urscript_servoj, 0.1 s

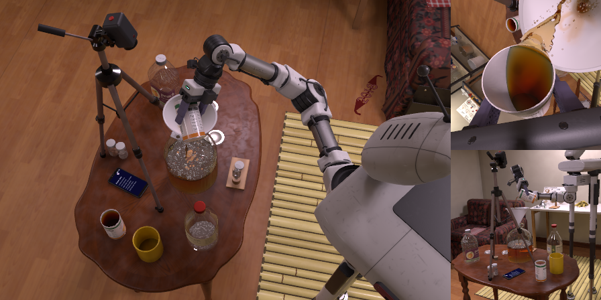R joints 32 90 -50 91 -67 99 71, 712 184 474, -8 58 -81, -6 -81 -58, 64. Torso joints 672. Base. Camera 45 622 1639, 38 -33 -86, -65 -76 0
servoj([0.5553, 1.5709, -0.8768, 1.5914, -1.1759, 1.7354, 1.2364])
rq_move(106)
set_torso([0.672])
set_base([0.000, 0.000, 0.0000])

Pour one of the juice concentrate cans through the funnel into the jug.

servoj([0.5543, 1.5641, -0.8765, 1.5820, -1.1666, 1.7377, 1.2369])
rq_move(130)
